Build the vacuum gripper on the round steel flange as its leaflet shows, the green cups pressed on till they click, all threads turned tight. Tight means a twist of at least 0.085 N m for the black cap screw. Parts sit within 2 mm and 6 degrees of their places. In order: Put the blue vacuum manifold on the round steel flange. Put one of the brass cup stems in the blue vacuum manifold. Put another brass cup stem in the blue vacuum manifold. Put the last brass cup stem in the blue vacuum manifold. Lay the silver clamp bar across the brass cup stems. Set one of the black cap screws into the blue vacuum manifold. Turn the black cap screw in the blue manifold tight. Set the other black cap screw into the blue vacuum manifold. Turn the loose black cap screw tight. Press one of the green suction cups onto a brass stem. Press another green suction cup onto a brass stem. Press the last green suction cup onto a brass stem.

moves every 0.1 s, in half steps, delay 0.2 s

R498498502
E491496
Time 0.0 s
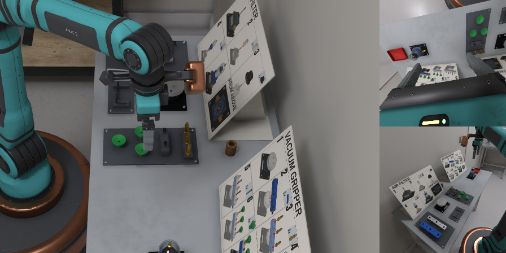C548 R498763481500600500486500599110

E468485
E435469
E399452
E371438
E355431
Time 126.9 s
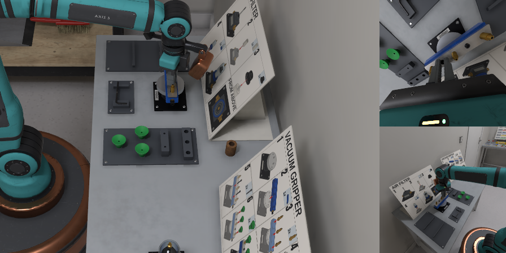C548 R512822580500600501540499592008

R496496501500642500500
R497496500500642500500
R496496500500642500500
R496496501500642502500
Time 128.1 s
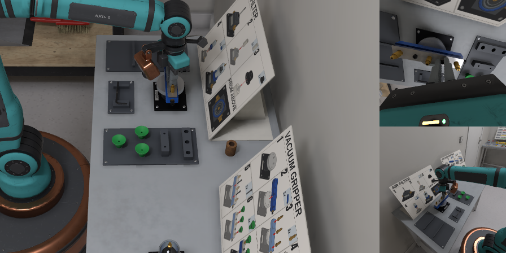C548 R511822580500600499548499412008

hold
R497496501502500501510
R497496501502500501509
hold
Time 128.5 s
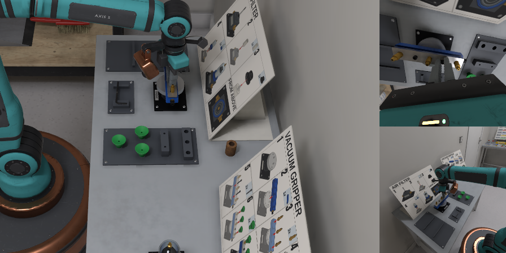C548 R511822580500600499547499412010

hold
R498498499500492500500
R498498499500456500500
R498498499501412498500
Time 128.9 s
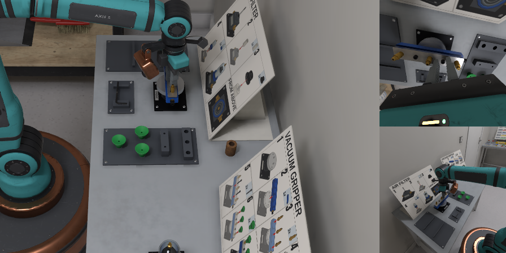C548 R511821580499600500548500412017

R500498500501378498500
R497498500501364498500
R498498501499360498500
R498498501499360498500
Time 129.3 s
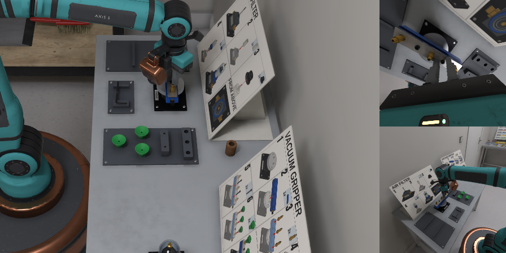C548 R511821580500600500583500443017

R498498501499360498500
R498498500500360500500
R498498500500360500500
R498498499500360500500
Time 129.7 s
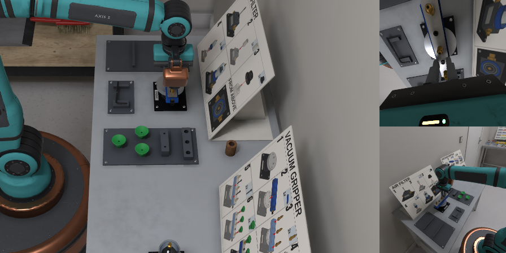C548 R511822580500600500595500530017

R498498499500360500500
R498498499501358498500
R497498500502358499500
R497498499502360499500
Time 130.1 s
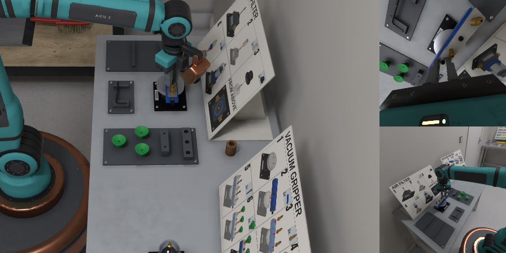C548 R511822580499600500554501584017

R498496499500360500500
R498498500500360500500
R498498500500360500500
R498498499500360500500
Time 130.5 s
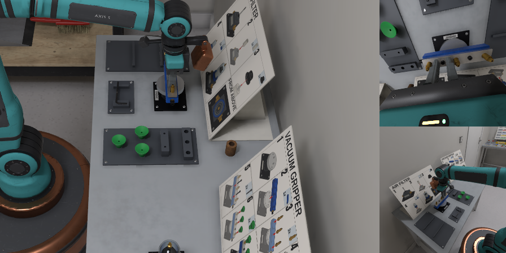C548 R511821580500600500476500597017

R498498499500360500500
R499498499500360500500
R498498501502360499500
R498498501502360499500
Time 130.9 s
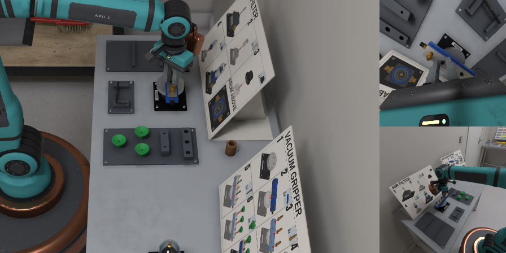C548 R511822580500600499413500550017

R498498500500358500500
R498498500500358502500
R498498500500360502500
R498498499500368500500
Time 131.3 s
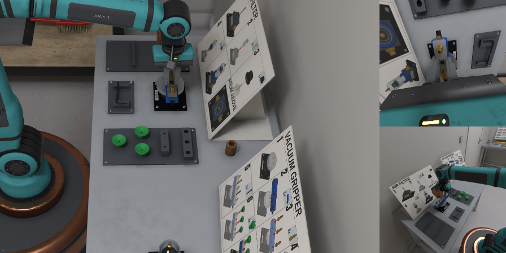C548 R511822580500600500407500462017

R498498499500404500500
hold
hold
hold
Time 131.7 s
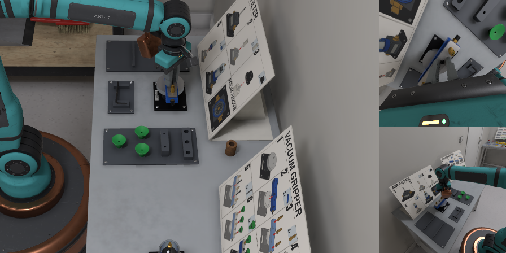C548 R511821580500600500444500417017

R498498501500500500500
hold
R498498501500500500483
hold
hold
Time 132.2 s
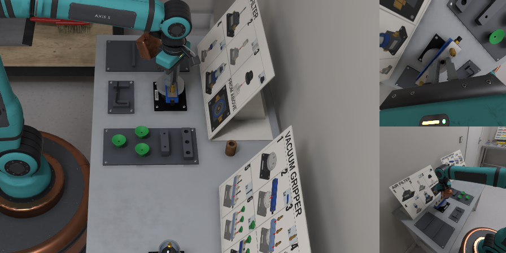C548 R511822580500600500447500415017

hold
R497496499500524500500
R497496499500566500500
R497496499500608500500
R499496498500632500500
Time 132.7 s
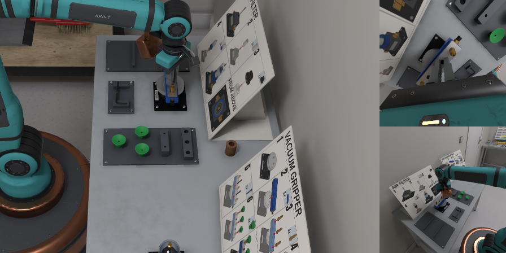C548 R511822580500600500437500422008

R498496499500638500500
R498496499500640500500
R498496499500640500500
R496496498498640500500
